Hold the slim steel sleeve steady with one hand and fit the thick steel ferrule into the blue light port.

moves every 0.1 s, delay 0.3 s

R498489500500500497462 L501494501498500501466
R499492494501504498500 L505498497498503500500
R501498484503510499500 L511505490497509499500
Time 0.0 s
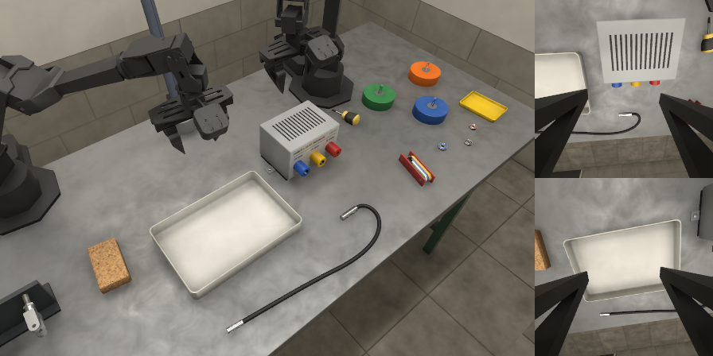C550 R466642386499600500587501550066 L516634429501600501587499550066

R502504470506518499500 L519514482496516499500
R503512458508524500500 L526523474496522498500
R504517448510530499500 L531530468495527498500
R506520442512535498500 L536536462494532499500
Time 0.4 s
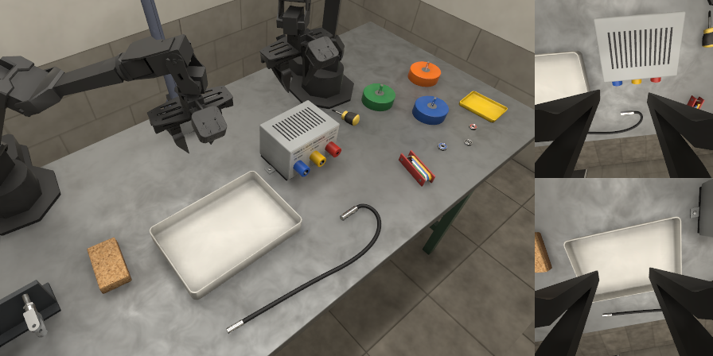C550 R466642384499600502589500545042 L517635427501600500590500544039

R507523439513538497500 L539540459493534499500
R506527438514539497500 L540542459493536500500
R507530437513539495500 L540543459492536501500
R509534436513539495500 L539545460492536502500
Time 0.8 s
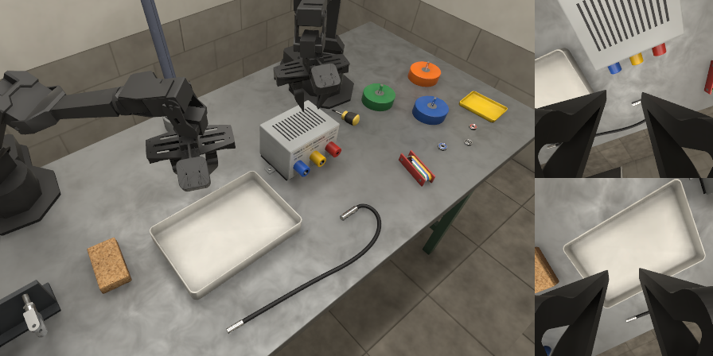C550 R467649369500599513599499514028 L526644418501600494599500513032

R513538436513540494500 L538546460492536503500
R516541437513540492500 L536547462492536503500
R520544439511540490500 L533549464492535504500
R523548441510539489500 L528551466492535504500
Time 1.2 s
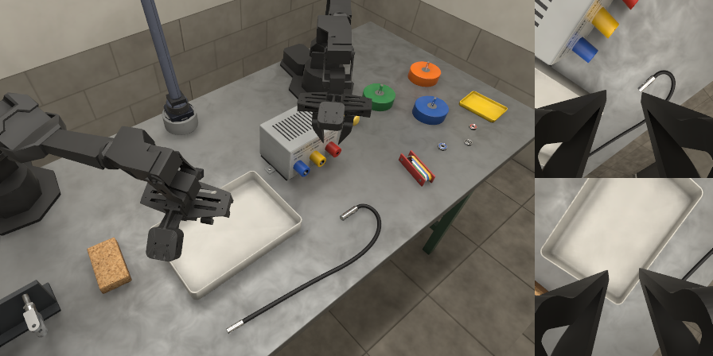C550 R470659350511596525595496470028 L538658405496599487596500471032

R525549445509537489500 L523551471493532504500
R527547452507534489500 L518547476494529504500
R523542463505526491500 L513539482495522504500
R516536476 L508533488
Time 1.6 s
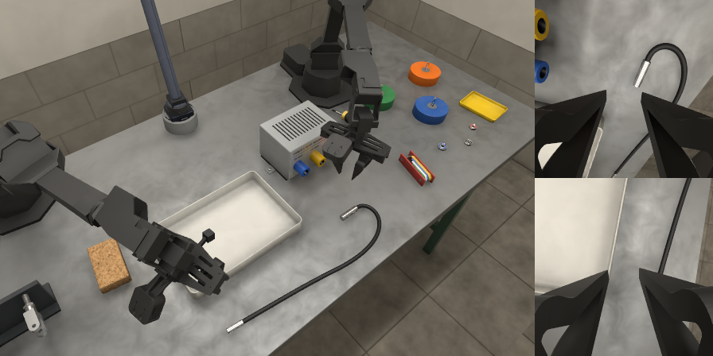C550 R476674332532591527573495432028 L547675395486598484576500435032

R508525487501507496500 L504522492
R504512493 L502511494
hold
L501500499499500500500
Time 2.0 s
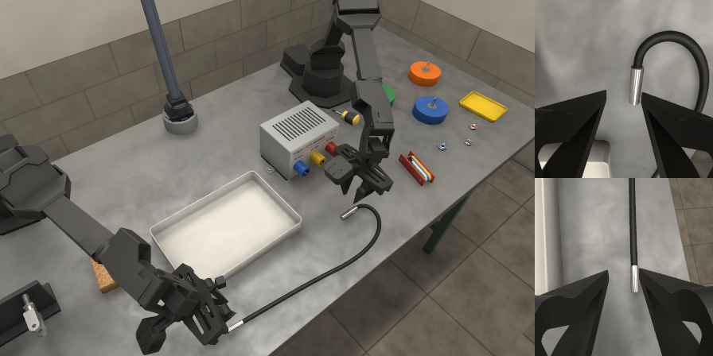C550 R482687321544587522553494416028 L551688391479597486559501419032

hold
R502498496499501498500 L504501499
R504501492498502498500 L508505498499499500500
R505507489 L512510497499497500500
R506511489497501498500 L513513497
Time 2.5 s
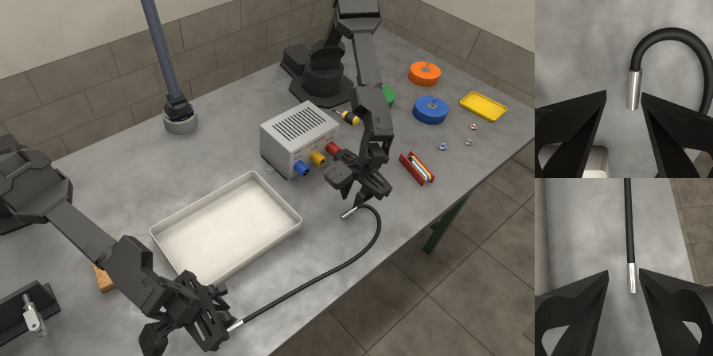C550 R483691320546586522552494415028 L551691390479596485558500418032

R506511491 L510514498500497500500
R504512495 L506513499
R503508497499500498500 L503509499
L502504499499499500500
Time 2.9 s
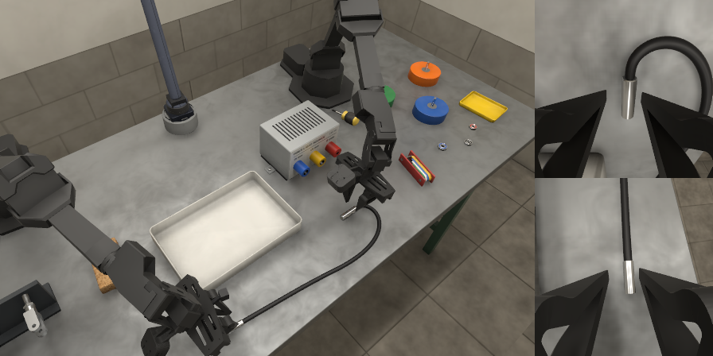C550 R483695319546586521551493414028 L553694389479597484559500419032

hold
R501499500500500499472 L501498499499499500468
hold
hold
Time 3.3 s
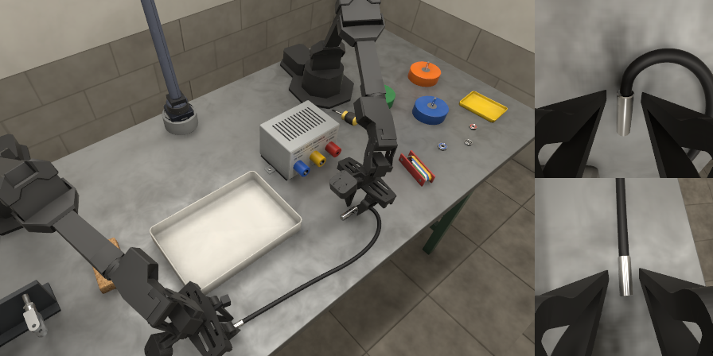C550 R484699318547586519551492414028 L554698389479597485560500420032

hold
hold
hold
hold
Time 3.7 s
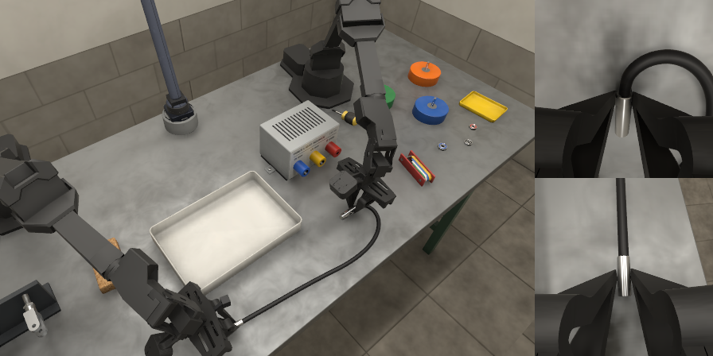C550 R484699318547586520551492414012 L554698389479597485561501420015

hold
L500478496496508498500
L498463495495517497500
L495463497496528497500
R501498499 L491468498498536498500
L487472499499540498500
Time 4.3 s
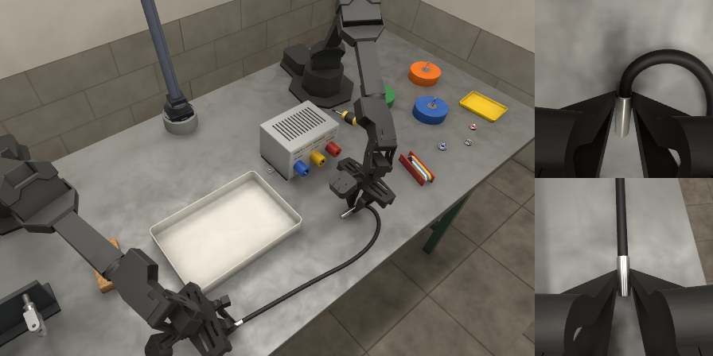C550 R484699318547586520550492414011 L554698390479597486558501419014

L484476499499543498500
L482482500499543498500
L481484501499544498500
L480486502498544498500
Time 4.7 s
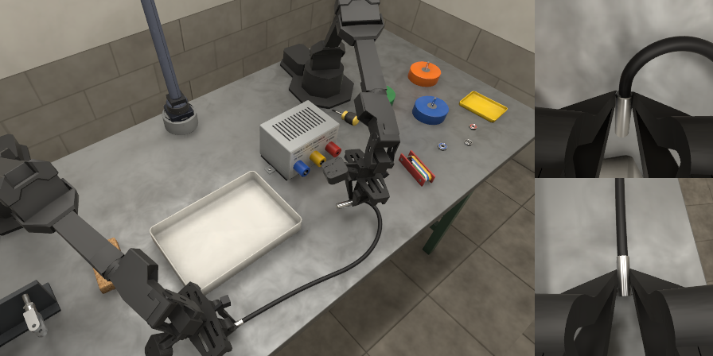C550 R484699318547586520550492414010 L552691391477597495523500403014

L479488502498544498500
L478489502498544498500
L478488503497544498500
L478483505496543498500
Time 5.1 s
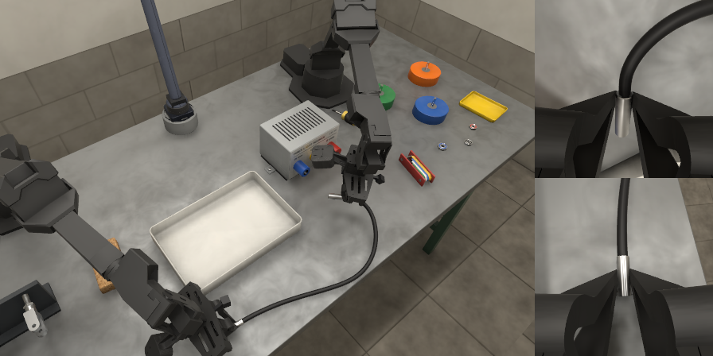C550 R484699318547586520550492414011 L547689392479598506476501403014

L479477507494540498500
L480477507494528499500
L481477507
L486476505
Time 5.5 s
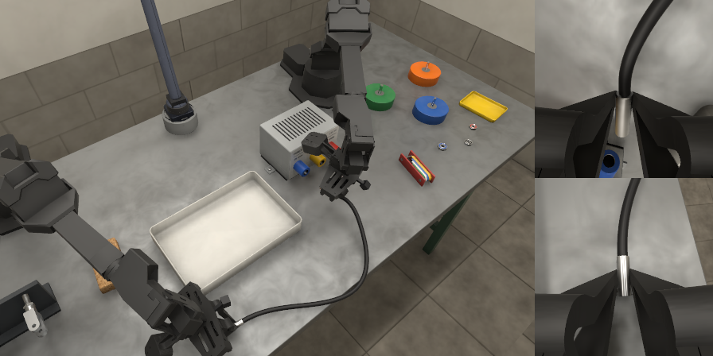C550 R484699318547586520550492414011 L541688395485598514434501425014

hold
hold
hold
L493479503496504502500
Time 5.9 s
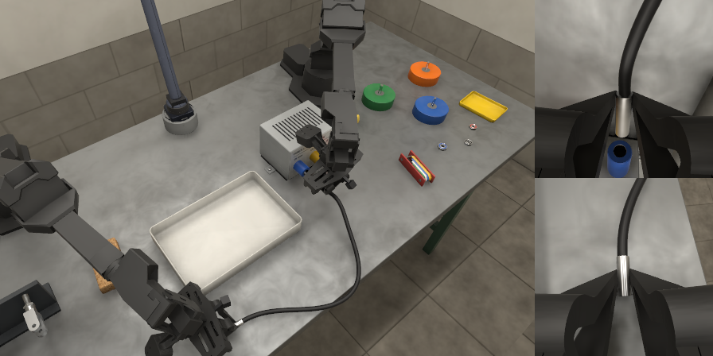C550 R484699318547586520550492414011 L536688398488598516422501437014

L488480509498505504500
L485480513
L484480512
L487479508
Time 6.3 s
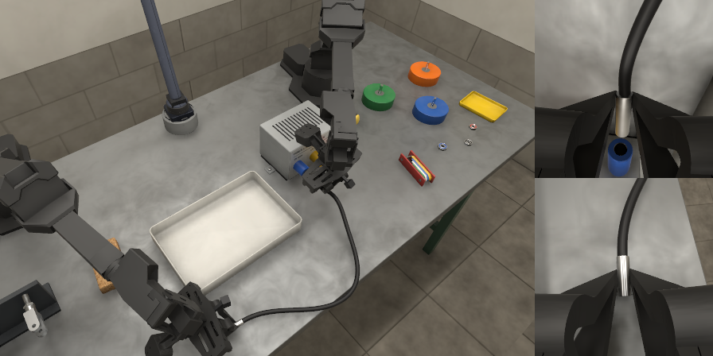C550 R484699318547586520550492414011 L536688398488598516421501438014

L491479502495501501500
hold
hold
L496480499
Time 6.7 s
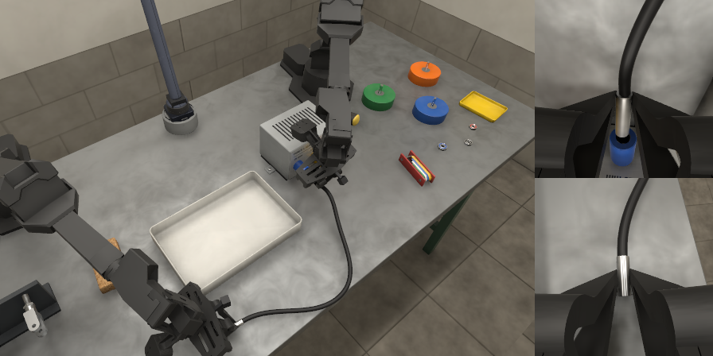C550 R484699318547586520550492414011 L532688403486597519420501440014

L494480500
L494480500
L493480500494500501500
L493480500
L493480501
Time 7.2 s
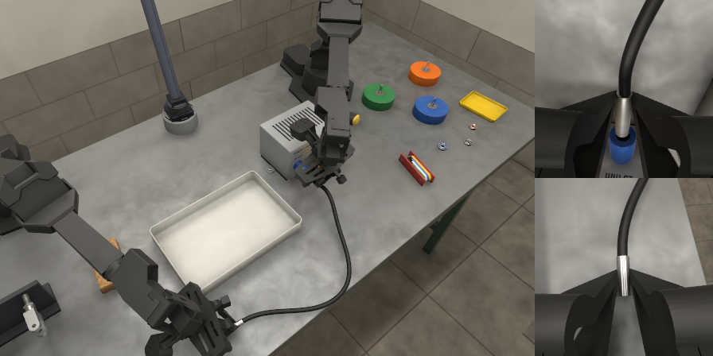C550 R484699318547586520550492414011 L532688403487597519420501440014

hold
L494481500
hold
hold
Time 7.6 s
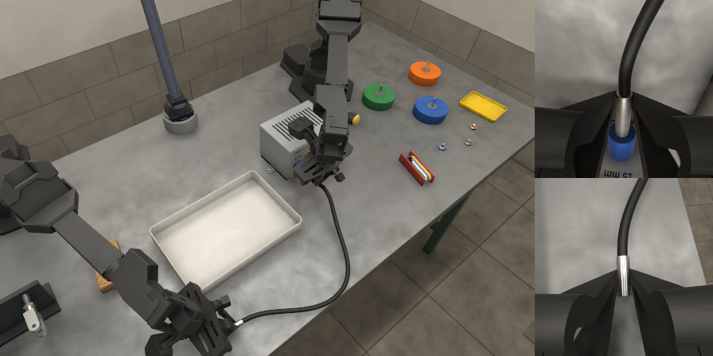C550 R484699318547586520550492414011 L531688404486597518421500439014

L496481498
L492481502496501501500
L487482507496501502500
L482483511497502502500
L479483512497502503500
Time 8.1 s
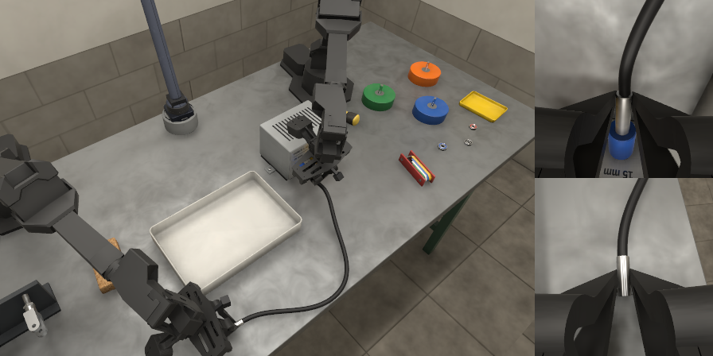C550 R484699318547586520550492414011 L530688405486597519421501439014

L478484513
L480484512
hold
hold
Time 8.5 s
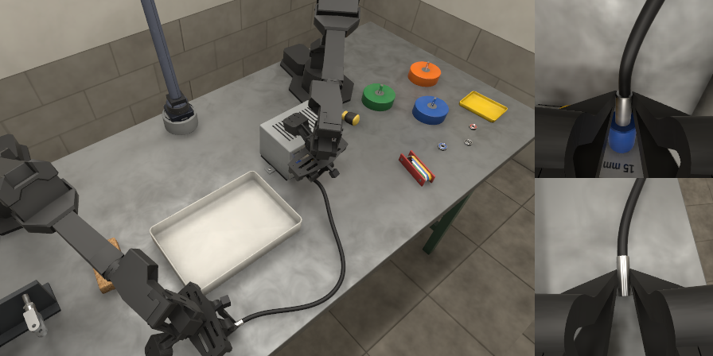C550 R484699318547586520550492414011 L528688408486597519421501439014

hold
L495485499496501501500
L501486495
L502486494496501500500
hold
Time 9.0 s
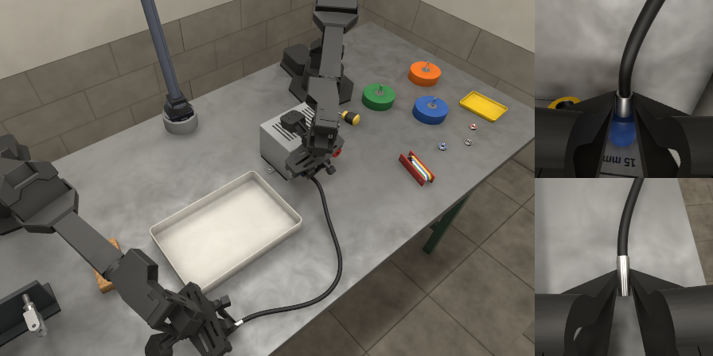C550 R484699318547586520550492414011 L526688410486597519421500439014

L503486494
hold
R501498499499500500510 L503486494496501500513
R501498499499500500507
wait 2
R500494500499500499509 L501484494496500501509
R497473497497500497500 L503473492495500500500
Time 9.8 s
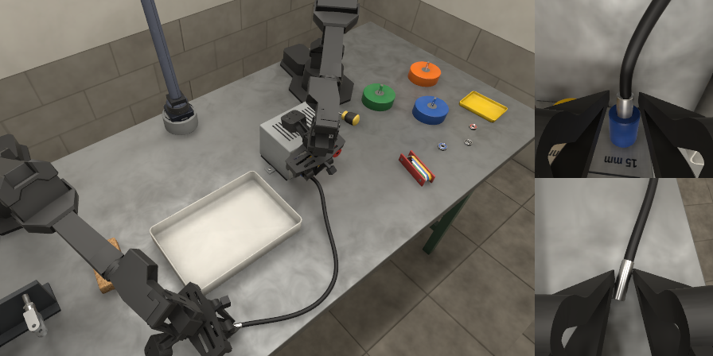C550 R484699317547586520550492414017 L527688409486597519420500440027

R492450494496499495525 L505461489495500500511
R484431490 L509452485497500500500
R479414486 L513448482498499500500
R476408484 L514447481
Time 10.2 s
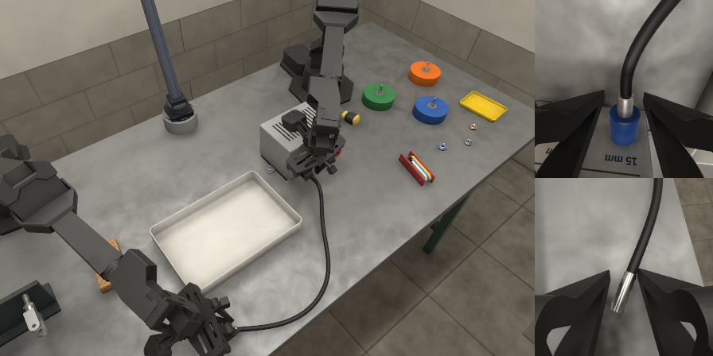C550 R484699317548586519549492413030 L527687409486597519420501440040

R476416486 L514451483499499500500
R482434491 L510465487
L506478492499500500500
hold
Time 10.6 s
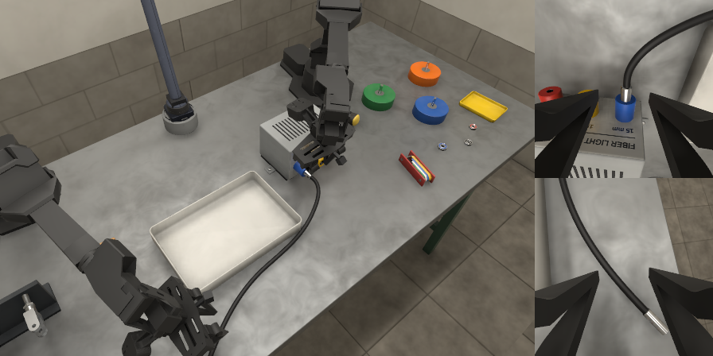C550 R477685314548586520550492414046 L530673404486597519420500440047

L502492497
R499467498
hold
hold
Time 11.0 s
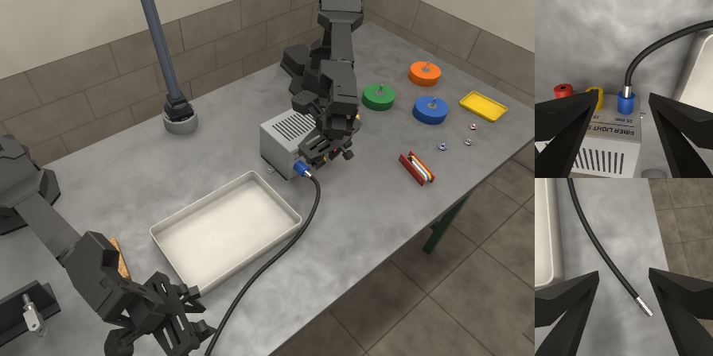C550 R474679313548585520550491414046 L532668403486597519420501440047

hold
hold
hold
hold
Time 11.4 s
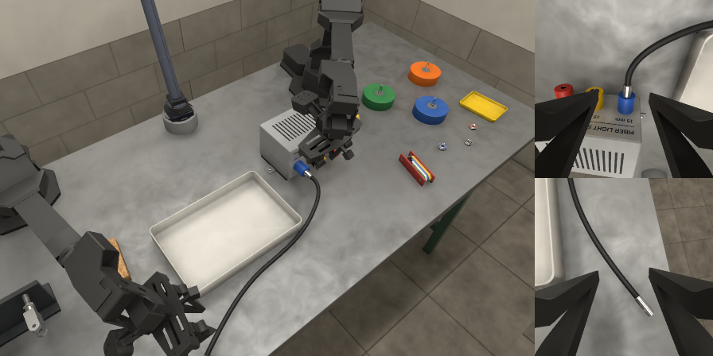C550 R473679313548586520550492414046 L532668403486597519420501440047

hold
hold
hold
hold
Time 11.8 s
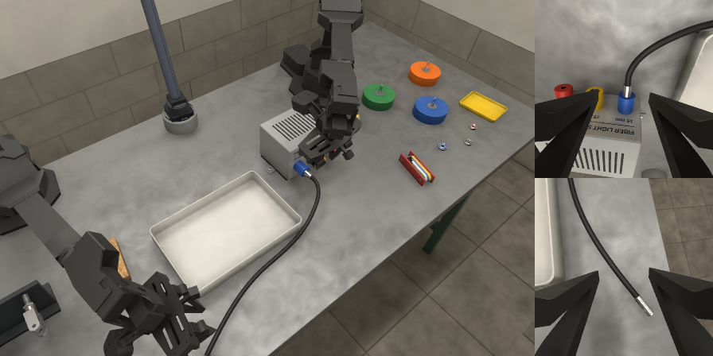C550 R473679313548586520550492414046 L532668403486597519420501440047

done
